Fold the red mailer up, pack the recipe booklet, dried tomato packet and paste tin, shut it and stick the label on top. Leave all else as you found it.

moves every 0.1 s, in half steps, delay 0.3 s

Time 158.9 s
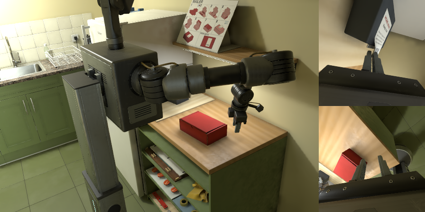C525 R577667529499596528496528404034e587570456 L527686688544556571529417547003e439613659

hold
hold
hold
hold
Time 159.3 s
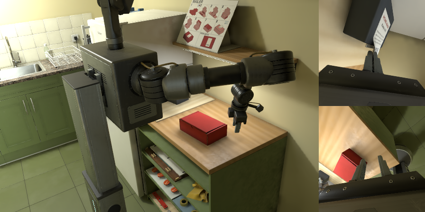C525 R577667529499596528496528404034e587570456 L527686688545555571530416546002e439612660

hold
L497504502
L497498502e500494503
L497486502
L497472500
L494456495
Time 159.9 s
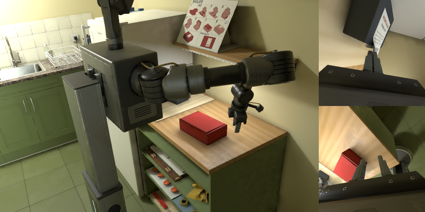C525 R577667529499596528496528404034e587570456 L527686688545555571530416546001e439612660

L492442489
L493446488
L498468494
hold
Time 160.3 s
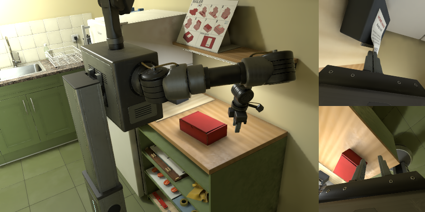C525 R577667529499596528496528404034e587570456 L526680688544556570530417547000e436609661

hold
hold
hold
hold
